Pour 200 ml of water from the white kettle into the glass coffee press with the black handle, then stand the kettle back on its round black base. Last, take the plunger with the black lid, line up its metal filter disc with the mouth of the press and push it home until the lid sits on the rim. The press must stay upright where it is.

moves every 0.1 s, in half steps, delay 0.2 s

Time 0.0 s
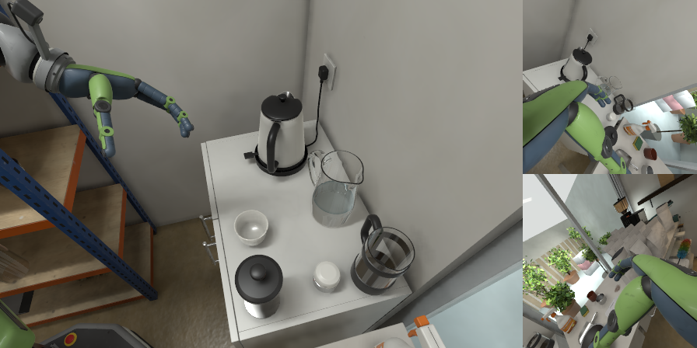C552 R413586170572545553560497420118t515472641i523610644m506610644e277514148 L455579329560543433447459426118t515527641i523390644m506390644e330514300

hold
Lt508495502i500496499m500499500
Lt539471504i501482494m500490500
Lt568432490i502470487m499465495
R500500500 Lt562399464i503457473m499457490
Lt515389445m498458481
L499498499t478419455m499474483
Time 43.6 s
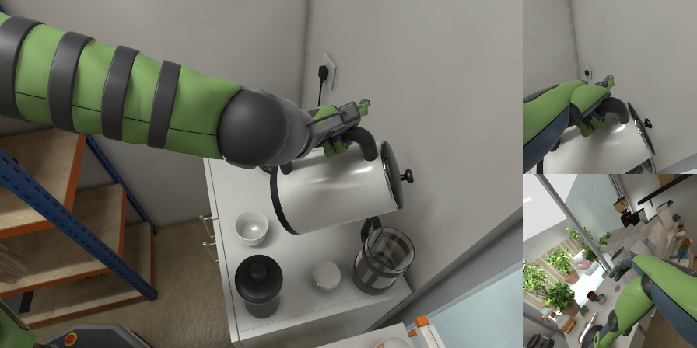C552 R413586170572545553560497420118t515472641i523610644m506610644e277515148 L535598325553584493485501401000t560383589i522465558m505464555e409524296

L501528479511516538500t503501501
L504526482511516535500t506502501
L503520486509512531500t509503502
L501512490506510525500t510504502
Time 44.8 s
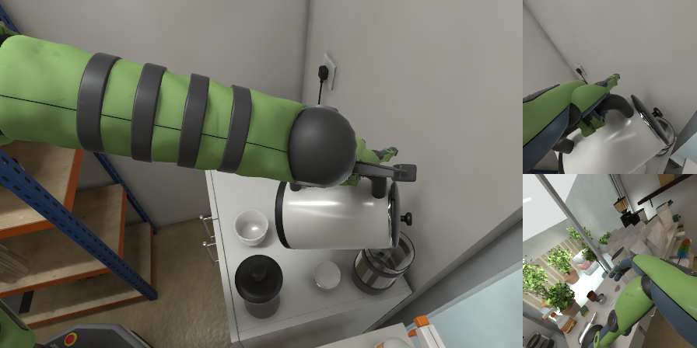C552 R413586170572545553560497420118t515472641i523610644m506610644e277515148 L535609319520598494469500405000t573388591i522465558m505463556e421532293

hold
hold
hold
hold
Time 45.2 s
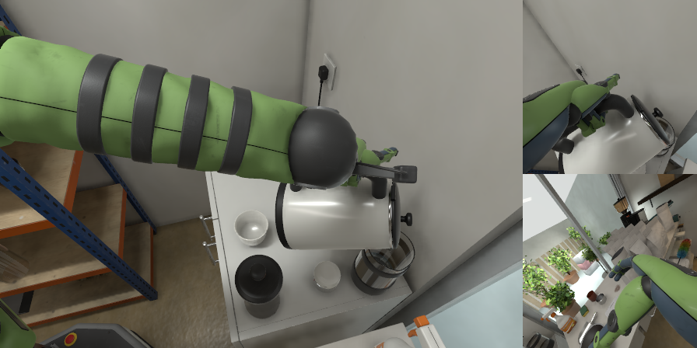C552 R413586170572545553560497420118t515472641i523610644m506610644e277515148 L535609319520598494469501405000t573388591i522465558m505463556e421532293

hold
hold
L494490500
hold
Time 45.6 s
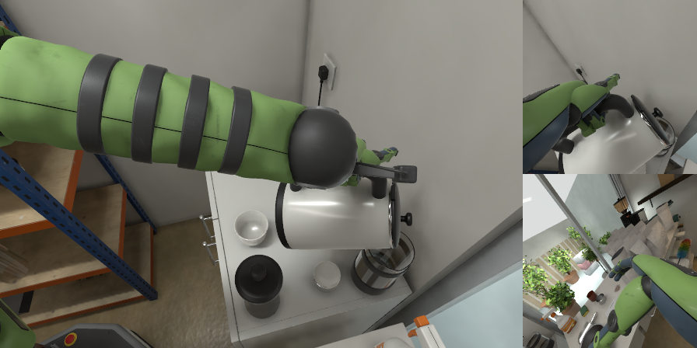C552 R413586170572545553560497420118t515472641i523610644m506610644e277515148 L535609319520598494469501405000t573388591i522465558m505463556e421532293

hold
hold
hold
hold
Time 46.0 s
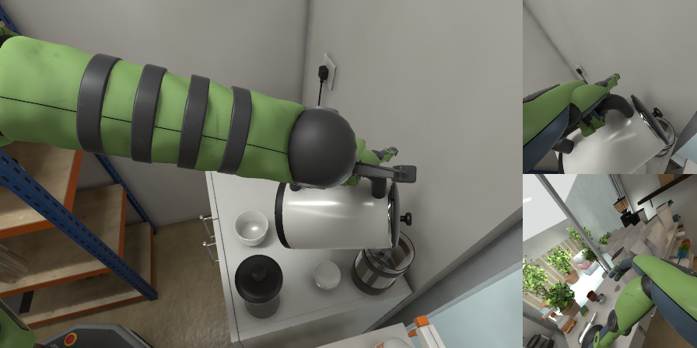C552 R413586170572545553560497420118t515472641i523610644m506610644e277515148 L535609319520598494469501405000t573388591i522465558m505463556e420532293

hold
hold
hold
hold
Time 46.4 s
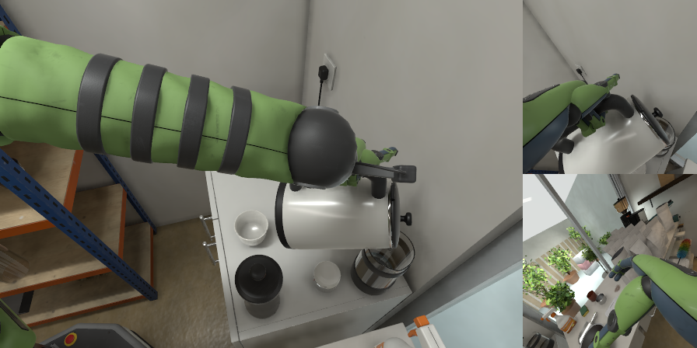C552 R413586170572545553560497420118t515472641i523610644m506610644e277515148 L535609319520598494469501405000t573388591i522465558m505463556e420532293

hold
hold
hold
hold
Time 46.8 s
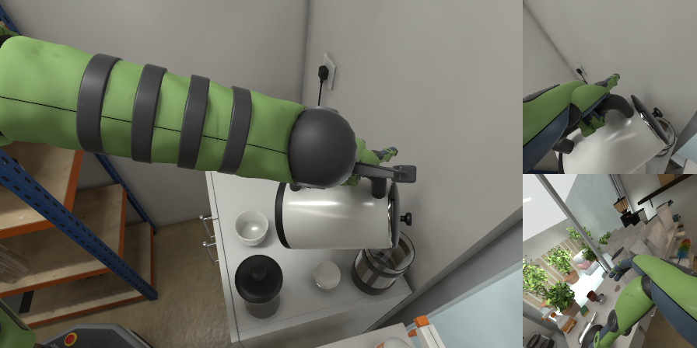C552 R413586170572545553560497420118t515472641i523610644m506610644e277515148 L535609319520598494469501405000t573388591i522465558m505463556e420532293

hold
hold
hold
hold
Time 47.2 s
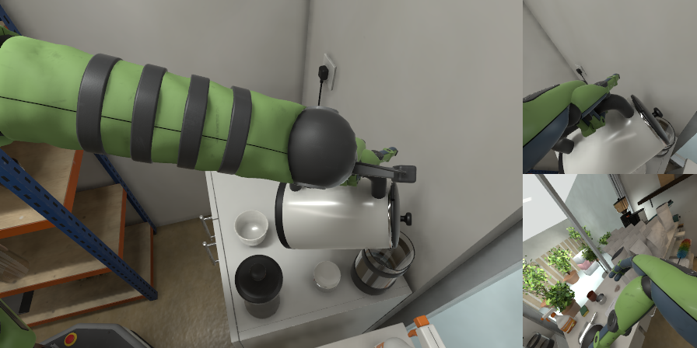C552 R413586170572545553560497420118t515472641i523610644m506610644e277515148 L535609319520598494469501405000t573388591i522465558m505463556e420532293

L500492500503500508500
L504494499504502513500
L508494500506502517500
L508494500506504517500
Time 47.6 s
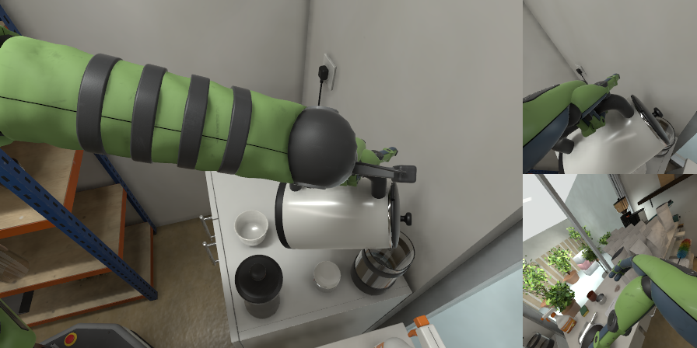C552 R413586170572545553560497420118t515472641i523610644m506610644e277515148 L535609319518598494469500405000t573388591i522465558m505463556e422533293

L508492500507504518500
L508492497507504518500e532530481
L510490496507502518500
L510488496507502518500
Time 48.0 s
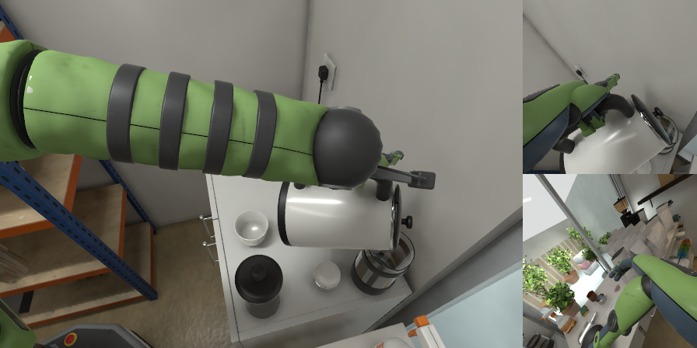C552 R413586170572545553560497420118t515472641i523610644m506610644e277515148 L537610320510599497466500406000t573387591i522465558m505463556e427538291

L510484496506500517500
L510484496506500517500
hold
hold
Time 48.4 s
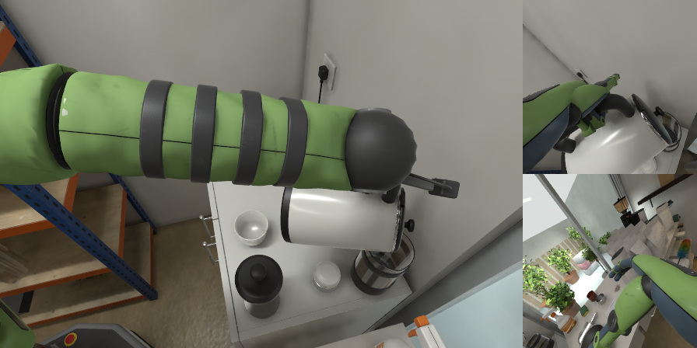C552 R413586170572545553560497420118t515472641i523610644m506610644e277514148 L539610319501600500466500406000t573387591i522465558m505463556e433543289

hold
hold
hold
hold
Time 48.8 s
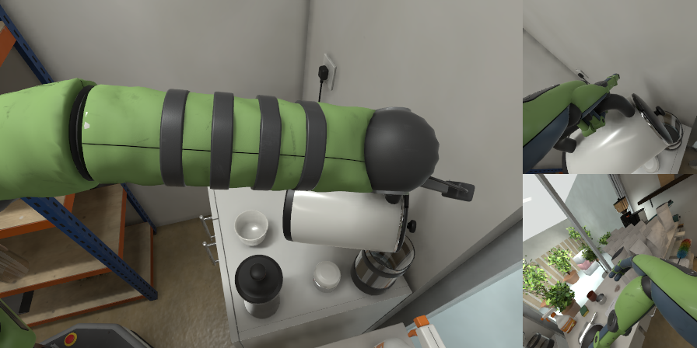C552 R413586170572545553560497420118t515472641i523610644m506610644e277514148 L539609319498600501466500406000t573387591i522465558m505463556e434545288

hold
hold
hold
hold
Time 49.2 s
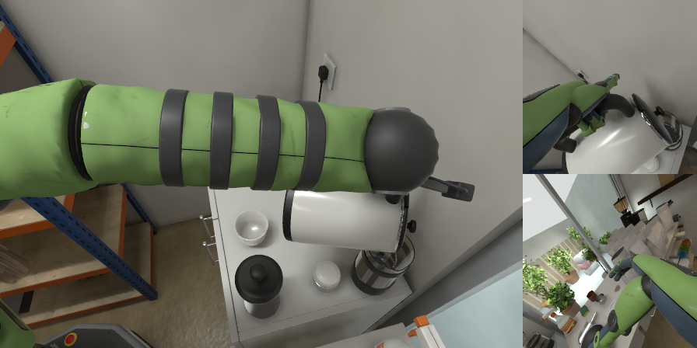C552 R413586170572545553560497420118t515472641i523610644m506610644e277514148 L540609319498600501466500406000t573387591i522465558m505463556e434545288

hold
hold
hold
hold
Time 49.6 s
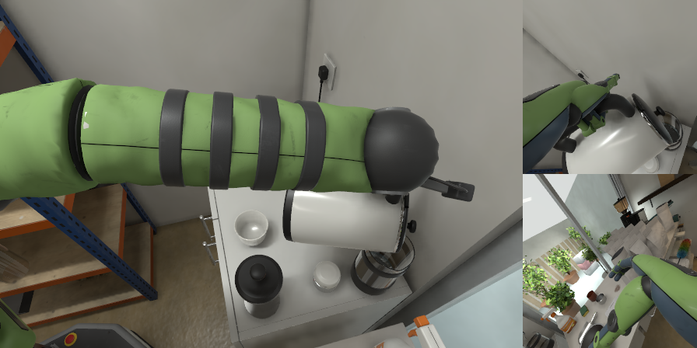C552 R413586170572545553560497420118t515472641i523610644m506610644e277514148 L540609319498600501466500406000t573387591i522465558m505463556e434545288

hold
hold
hold
hold
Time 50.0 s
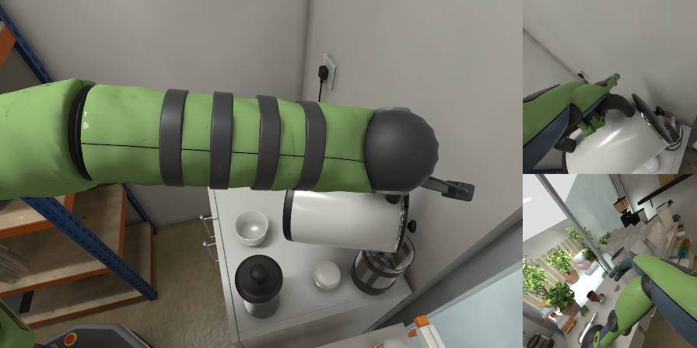C552 R413586170572545553560497420118t515472641i523610644m506610644e277514148 L540609319498600501466500406000t573387591i522465558m505463556e434545288

hold
hold
hold
hold
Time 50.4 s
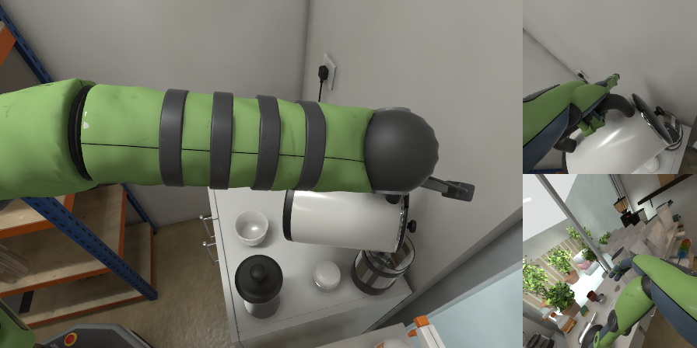C552 R413586170572545553560497420118t515472641i523610644m506610644e277514148 L540609319498600501466500406000t573387591i522465558m505463556e434545288

hold
hold
hold
hold
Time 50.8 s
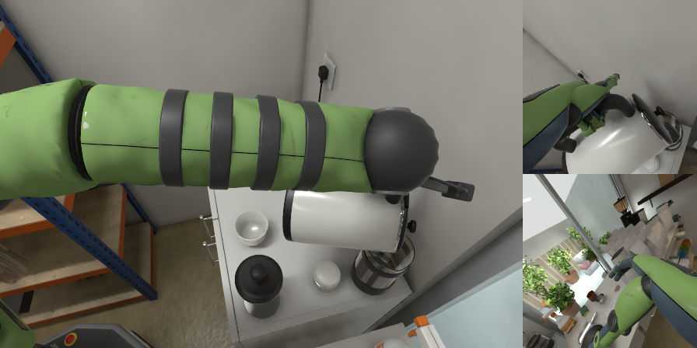C552 R413586170572545553560497420118t515472641i523610644m506610644e277514148 L540609319498600501466500406000t573387591i522465558m505463556e434545288

hold
hold
L487490502500500497500
L477492506497500489500
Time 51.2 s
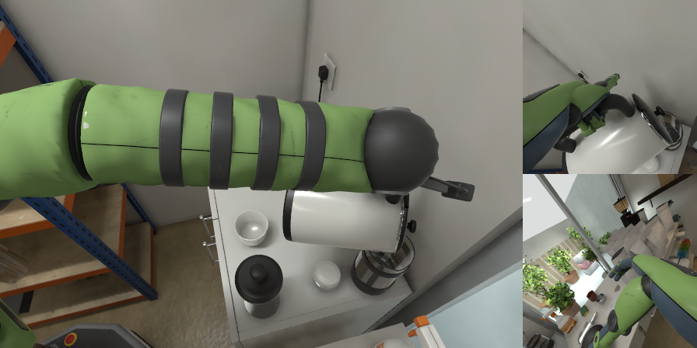C552 R413586170572545553560497420118t515472641i523610644m506610644e277514148 L540609319498600501466500406000t573387591i522465558m505463556e434545288

L462494511494500480500
L454496514491498472500
L451500514489498468500
L452502512489498465500
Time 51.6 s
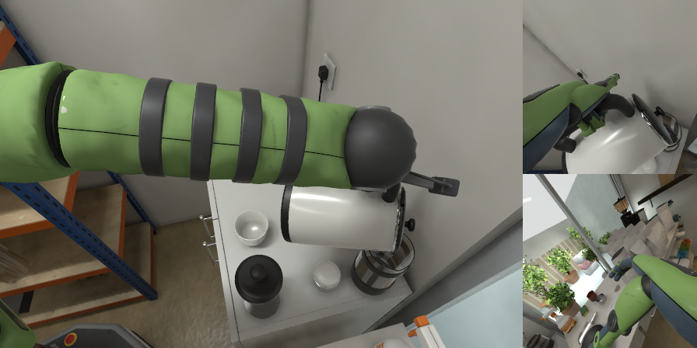C552 R413586170572545553560497420118t515472641i523610644m506610644e277514148 L537610320507600498466500406000t573387591i522465558m505463556e426536292

L456508511489500465500
L461510509488498466500
L465502508489494468500
L469488509489490468500
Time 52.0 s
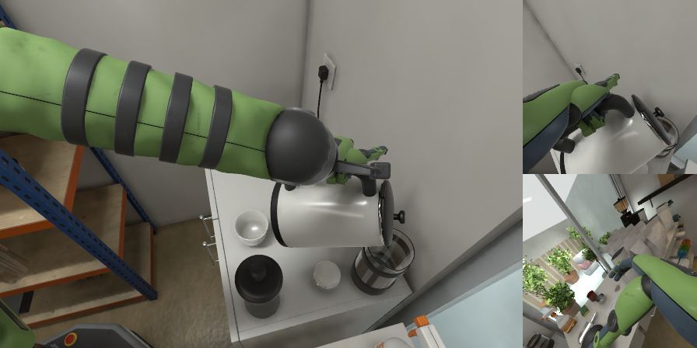C552 R413586170572545553560497420118t515472641i523610644m506610644e277514148 L531612322526596492467501406000t573387591i522465558m505463556e415528295

L470468510492486468500
L471456513491482469500
L471450516492480470500
L474448522494478469500
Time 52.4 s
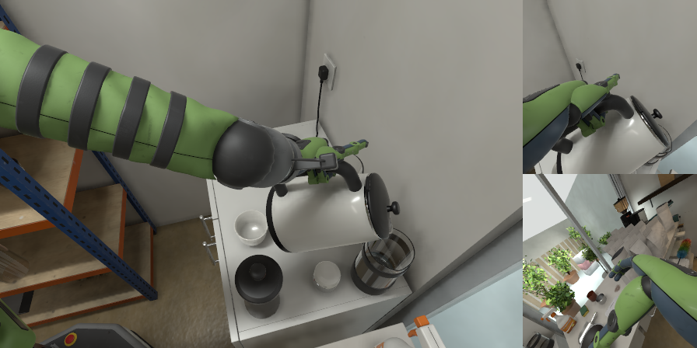C552 R413586170572545553560498420118t515472641i523610644m506610644e277514148 L527611323546588487472501404000t573388591i522465558m505463555e406523298

L476448524495478468500
L478448532495478468500
L478452534497480469500
L480454539498480468500t498499500
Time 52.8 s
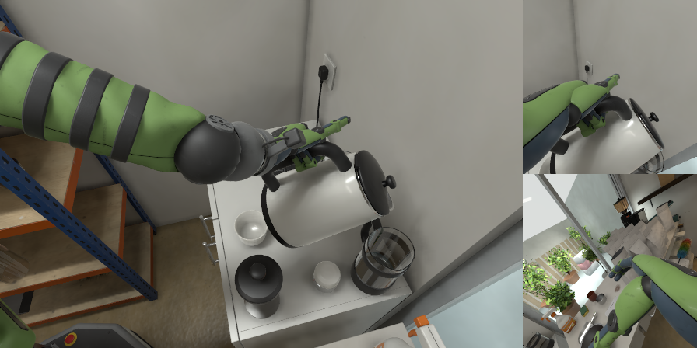C552 R413586170572545553560498420118t515472641i523610644m506610644e277514148 L524602327566575491486501401000t573388591i522465559m505464555e397519301

L481454540499480466500t497499499
L482456544499480466500
L482456547501480467500t496498499
L483458550502480469500t493497499
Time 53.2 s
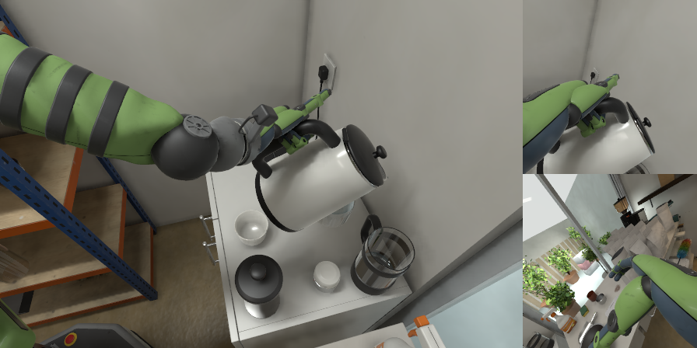C552 R413586170572545553560497420118t515472641i523610644m506610644e277514148 L523595334579562498496501400000t571387591i522465559m505464554e393518304

L483460550504480467500t493497499
L484462551504480467500t495498499
L484464551505480466500t497499499
L484466554506480467500
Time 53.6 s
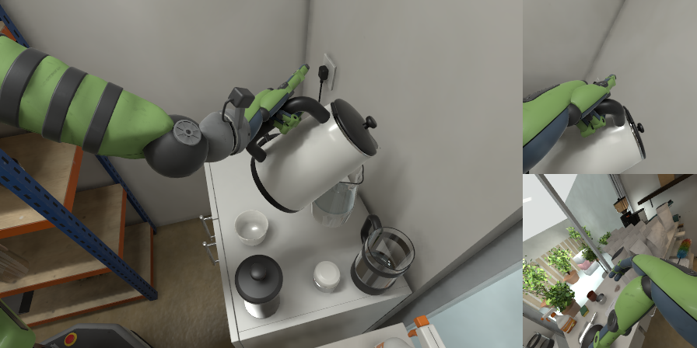C552 R413586170572545553560497420118t515472641i523610644m506610644e277514148 L521587344590542509510501400000t564384590i522465559m505464554e392518305

L483468555508478469500t498500500
L481470560508478469500
L481474563509476470500e539512479
L480478567508476472500
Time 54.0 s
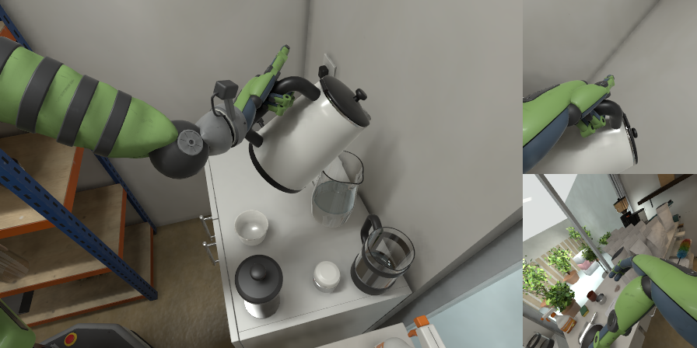C552 R413586170572545553560497420118t515472641i523610644m506610644e277514148 L519581354595522522522501403000t561383589i522465559m505464553e395519304

L482484571511474474500
L482490577509470476500
L482500580511468477500
L483506578512468479500
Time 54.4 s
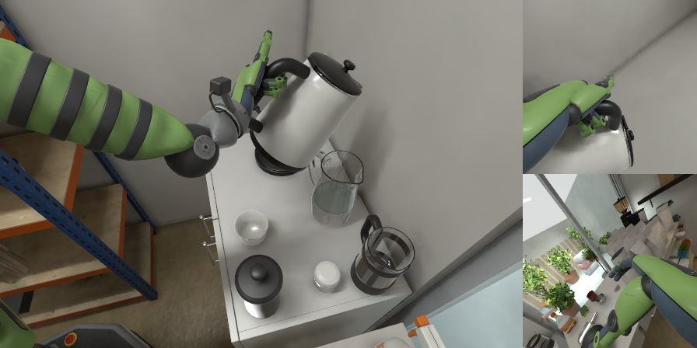C552 R413586169572545553560497420118t515472641i523610644m506610644e277514148 L516578367593504536536501407000t560383589i522465559m505465553e404522300

L483516581512466481500
L485526582512466484500
L487540582510464487500
L489552581508462491500
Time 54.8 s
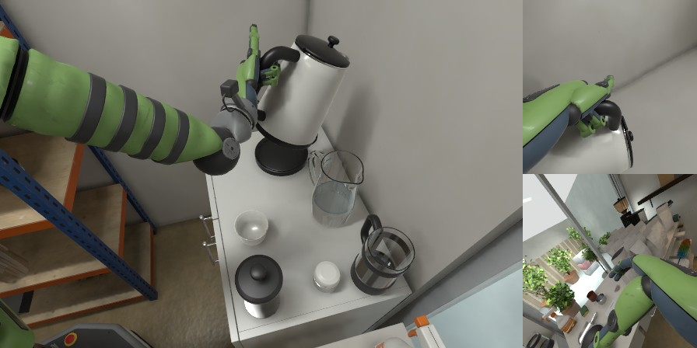C552 R413586170572545553560497420118t515472641i523610644m506610644e277514148 L513580382584490553554501416000t560383589i522465559m505465553e418531297

L491566575507460493500
L491578569506460494500
L496588562507460496500
L497594558507460496500
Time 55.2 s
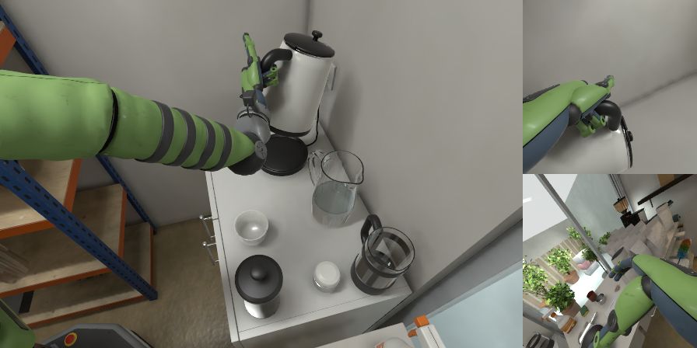C552 R413586170572545553560497420118t515472641i523610644m506610644e277514148 L511590397569482570571501430000t560383589i522465559m505465553e434547297

L500600550507460496500
L498604545507462496500
L499604535507466496500
L499600530507472496500
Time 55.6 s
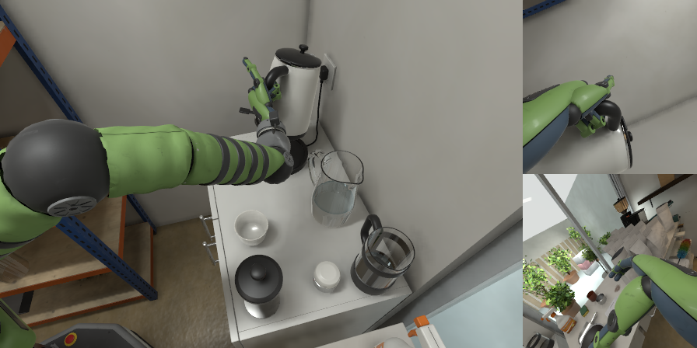C552 R413586170572545553560497420118t515472641i523610644m506610644e277514148 L511605407553479582584501446000t560383589i522465559m505465553e445564300

L499580518
L497556509503492497500
L497526503
hold
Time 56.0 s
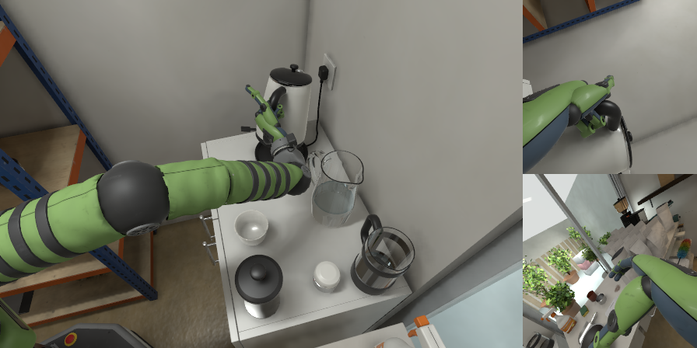C552 R413586170572545553560497420118t515472641i523610644m506610644e277514148 L510625413536475590593501463000t560383589i522465559m505465553e451592308

hold
hold
hold
hold
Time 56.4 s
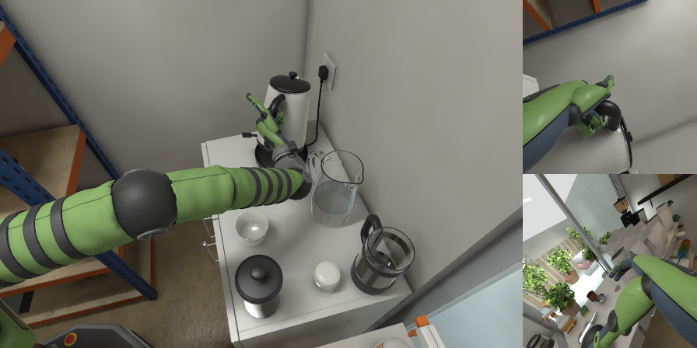C552 R413586170572545553560497420118t515472641i523610644m506610644e277514148 L510628413536474590593500463000t560383589i522465559m505465553e452594308

hold
L497490497
hold
hold
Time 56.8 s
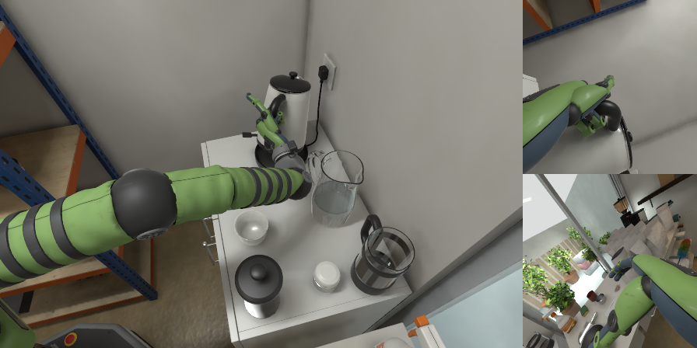C552 R413586170572545553560497420118t515472641i523610644m506610644e277514148 L510628413536474590593500463000t560383589i522465559m505465553e452593308

hold
hold
L503508500
L508522500
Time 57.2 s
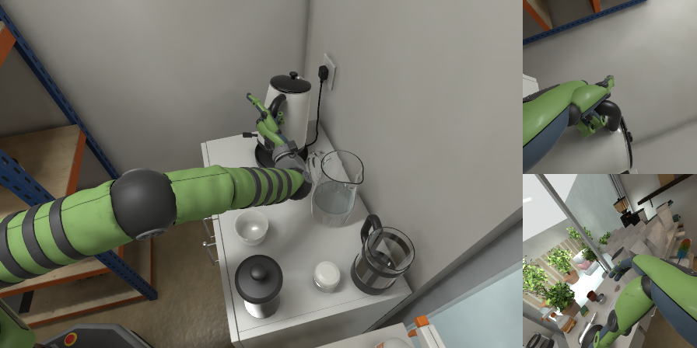C552 R413586170572545553560497420118t515472641i523610644m506610644e277514148 L510628413536474590593500463000t560383589i522465559m505465553e452593308

L508534500
L504530499
L496526493500500500500
L490524487496500501500
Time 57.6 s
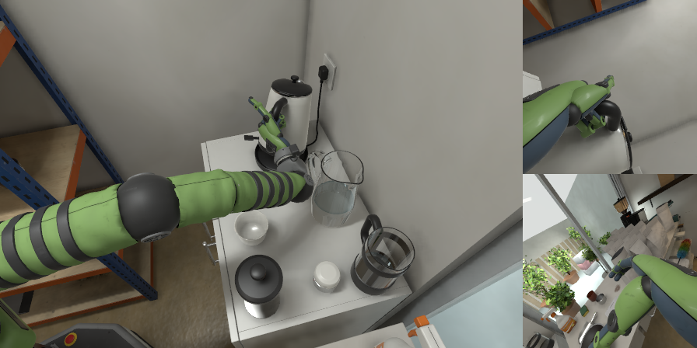C552 R413586170572545553560497420118t515472641i523610644m506610644e277514148 L512633413536475590593500463000t560383589i522465559m505465553e452599309

L484526482492500503500
L484526479490500504500
L483530478489500506500
L483532478486500506500
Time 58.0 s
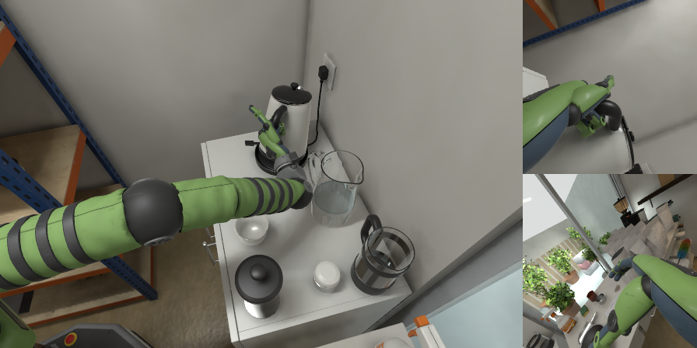C552 R413586169572545553560497420118t515472641i523610644m506610644e277514148 L510638411536477591593500463000t560383589i522465558m505465553e452599308

L483530481486500506500
L484530482486500506500
L486526483489500506500
L487524485489500506500
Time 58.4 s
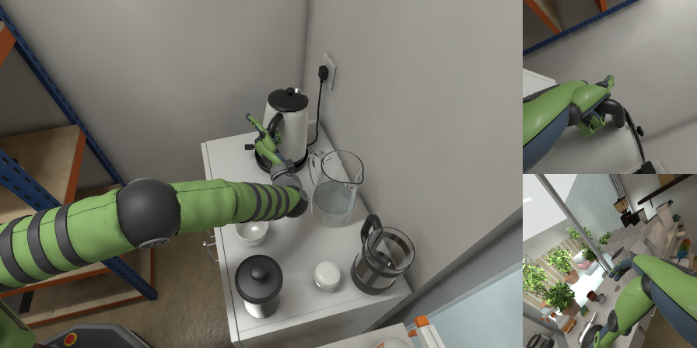C552 R413586170572545553560497420118t515472641i523610644m506610644e277514148 L508644407537484592593500463000t560383589i522465558m505464554e453596306

L488522486490500504500
L488518489490500504500
L493512493t503501500
Lt507502501
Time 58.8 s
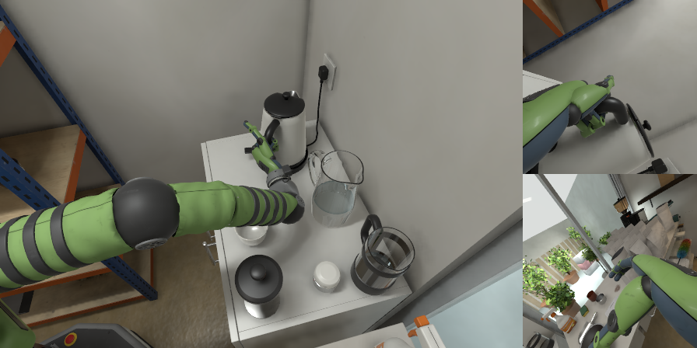C552 R413586170572545553560497420118t515472641i523610644m506610644e277514148 L506649405537490592593500463000t560383589i522465558m505464554e453594304

Lt510503502
Lt510504502
hold
L497494500501500499500
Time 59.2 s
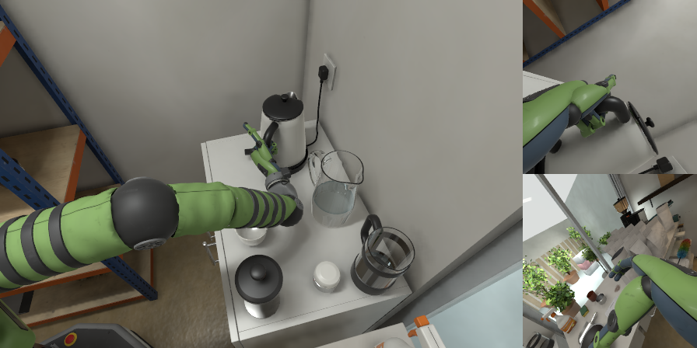C552 R413586169572545553560497420118t515472641i523610644m506610644e277514148 L505650404537492593593500463000t570386591i522465558m505464554e453594304

hold
hold
hold
L499498499499500501500i501498497m500498495
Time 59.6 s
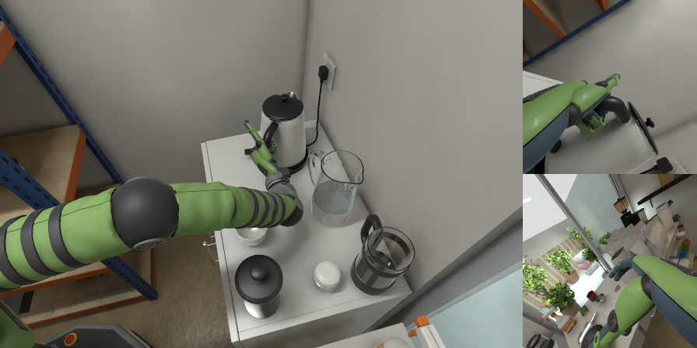C552 R413586170572545553560497420118t515472641i523610644m506610644e277514148 L505650404537491593593500463000t573388591i522465558m505464554e453594304

Li500499503m500500501
Li500496518m500498521
Li499490528m500489540
L496498501i500486528m500487537
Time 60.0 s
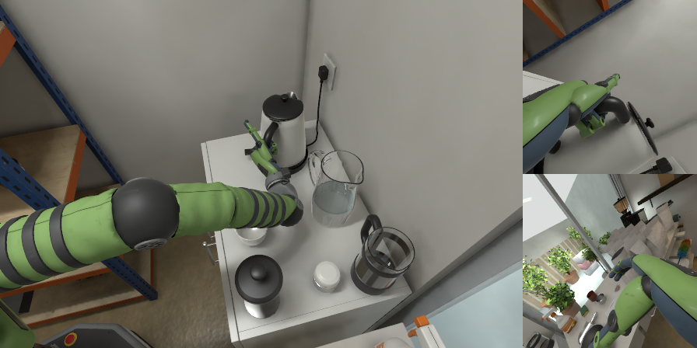C552 R413586170572545553560497420118t515472641i523610644m506610644e277514148 L505650404537491593593500463000t573388591i522466559m505465555e453594304

Li500487518m500490520
Li500491510m500494507
Li500498502m500498502
Li500503495m500502495
